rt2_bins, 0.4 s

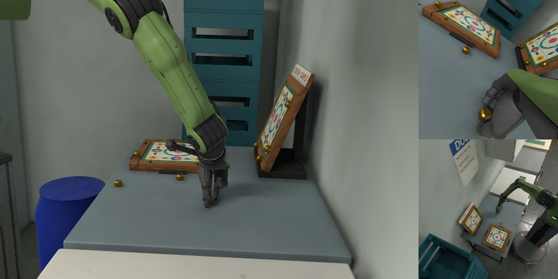R 107 -565 856, 0 -1 -100, 100 8 0, 33, tips 15 23 124, 24 71 126, 6 71 126, -10 40 66. Base. Camera -822 -852 1283, 92 29 -27, 31 -95 3

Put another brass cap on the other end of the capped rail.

0 128 128 128 128 128 128 205 128 133 128 128 121 128 128 121 128 128 128 128 128 128 128
